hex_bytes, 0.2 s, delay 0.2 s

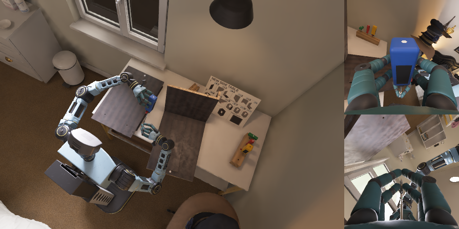R -78 1448 537, -75 21 62, -64 -46 -62, 0, tips 18 -7 130, 19 7 130, -19 9 132, -19 -10 131. L -31 1264 631, 71 23 -67, -51 -50 -70, 34, tips 18 27 131, 19 -23 129, -19 -24 129, -19 27 132. Base. Camera 2448, 7 91 40, 100 -8 0

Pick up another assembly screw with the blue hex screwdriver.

7F58AF7CC7A78619B9FFF8008008008008008008008008008008008007EA7477F67A4819651D3C800800800800800800800800800800800800800800800
